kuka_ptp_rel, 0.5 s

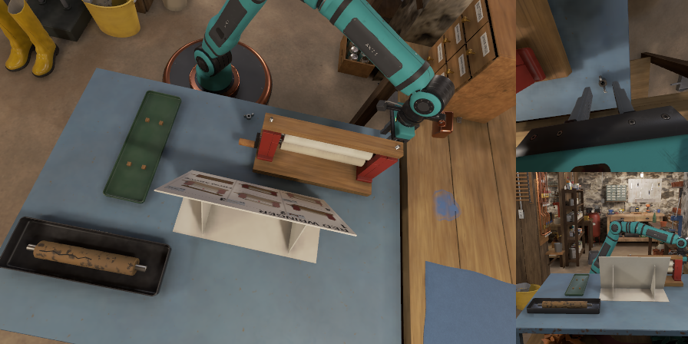R joints -64 21 81 0 78 -33, 417 724 46, 0 0 -100, -99 -11 0, 38. Camera 966 345 805, -38 0 -93, -25 96 10

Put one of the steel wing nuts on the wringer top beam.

PTP_REL {A1 -0.02, A2 0.32, A3 1.81, A4 0.00, A5 -2.15, A6 0.03}
